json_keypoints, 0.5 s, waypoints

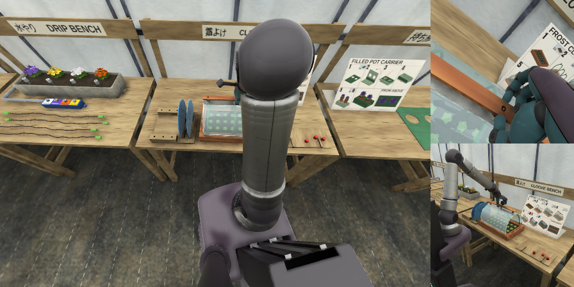R 560 -89 223, 2 0 -100, 97 -25 2, 10, tips 17 29 106, 18 64 108, 6 44 66, -10 41 59, -21 40 54. Base. Camera 8 139 787, 50 -11 -86, -21 -98 0
{"arm": {"points": [556.9, -89.8, 342.8, 545.1, -85.5, 222.5, 574.0, -92.9, 223.1], "thumb": [17.5, 29.0, 106.3], "index": [17.6, 64.2, 107.5], "middle": [6.2, 43.7, 66.1], "ring": [-9.7, 41.1, 59.5], "little": [-21.5, 40.1, 53.6]}, "base": [0.0, 0.0, 0.000]}

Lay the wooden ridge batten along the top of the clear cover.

{"arm": {"points": [556.8, -89.2, 331.5, 546.1, -85.2, 211.3, 572.8, -92.1, 211.8], "thumb": [17.3, 29.8, 105.5], "index": [17.6, 63.2, 107.5], "middle": [6.2, 43.7, 66.6], "ring": [-9.7, 41.2, 59.4], "little": [-21.2, 40.1, 53.4]}, "base": [-0.3, 0.3, 0.000]}
